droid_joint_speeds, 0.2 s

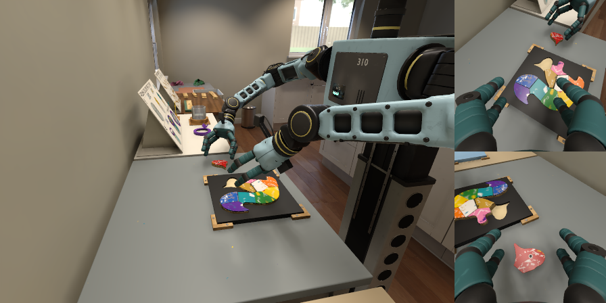R joints 35 76 -61 109 119 -32 26, 464 -204 60, 35 71 -61, 90 -44 0, 89, tips 19 -53 131, 19 53 131, -19 53 131, -19 -52 131. L joints 100 66 -116 132 -105 32 -81, 426 89 138, 33 -60 -73, -87 -49 0, 80, tips 19 48 131, 19 -48 131, -19 -48 131, -19 48 131. Torso joints 734. Base. Camera 579 593 422, -17 -90 -41, -98 18 1

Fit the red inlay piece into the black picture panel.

[0.00, -0.01, 0.00, -0.01, 0.00, -0.01, 0.00, 0.20, 0.000, 0.000, 0.000, 0.000, 0.000, 0.000, 0.000, 0.000, 0.000, 0.000, 0.000, 0.000, -0.08, 0.96, -0.03, 0.10, 0.19, -0.25, -0.51, 0.28, 0.000, 0.000, 0.000, 0.000, 0.000, 0.000, 0.000, 0.000, 0.000, 0.000, 0.000, 0.000, 0.000, 0.000, 0.000, 0.00]
